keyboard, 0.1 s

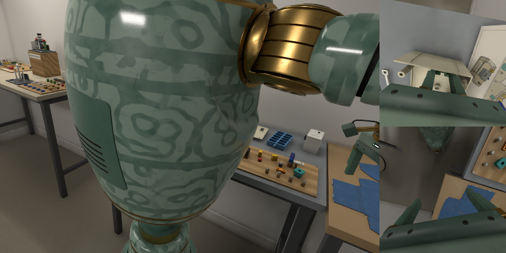R 450 315 418, 0 100 -1, 0 1 100, 110. L -231 406 1167, -1 100 -1, 57 1 82, 31. Base. Camera 1332, 3 42 91, 100 -7 0

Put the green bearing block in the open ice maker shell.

R> a2 r5 w6 q1 L> f3 x31
